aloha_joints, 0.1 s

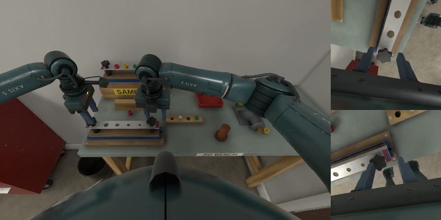R joints 74 7 -81 87 -109 97 85, 437 38 144, 4 -3 -100, -12 -99 2, 49. L joints 69 58 -72 107 -100 92 -38, 438 277 149, 0 -1 -100, -100 -9 0, 49. Torso joints 491. Base. Head 0 49. Camera 107 1 556, 66 0 -75, 0 -100 0
[1.204, 1.019, -1.265, 1.873, -1.750, 1.611, -0.663, 0.45, 1.299, 0.118, -1.415, 1.522, -1.896, 1.695, 1.481, 0.45, 0.491, 0.000, 0.000, 0.000, 0.001, 0.851]

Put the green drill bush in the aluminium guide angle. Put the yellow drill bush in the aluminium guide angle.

[1.226, 0.903, -1.243, 1.875, -1.749, 1.625, -0.459, 0.45, 1.305, 0.303, -1.400, 1.702, -1.885, 1.679, 1.352, 0.45, 0.491, 0.000, 0.000, 0.000, 0.003, 0.850]
